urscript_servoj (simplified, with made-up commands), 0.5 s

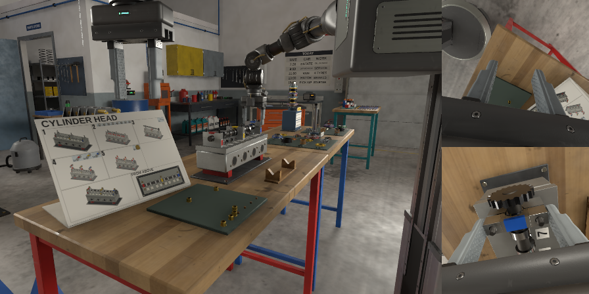R joints 97 71 -125 69 -64 12 15, 432 -676 172, 0 0 -100, -97 26 0, 80. L joints 119 41 -117 124 -72 14 -97, 447 280 335, 0 1 -100, 100 5 0, 48. Torso joints 931. Base. Camera 196 679 343, 27 -94 -21, -96 -28 0
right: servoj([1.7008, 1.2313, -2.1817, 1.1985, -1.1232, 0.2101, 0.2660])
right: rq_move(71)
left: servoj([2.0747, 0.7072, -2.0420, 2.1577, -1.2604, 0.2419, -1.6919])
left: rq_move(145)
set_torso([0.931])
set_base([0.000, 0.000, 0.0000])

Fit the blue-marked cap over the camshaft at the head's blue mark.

right: servoj([1.6871, 1.2279, -2.1816, 1.1925, -1.1115, 0.2137, 0.2664])
right: rq_move(36)
left: servoj([2.0746, 0.7064, -2.0418, 2.1572, -1.2604, 0.2423, -1.6915])
set_base([0.000, 0.000, -0.0001])
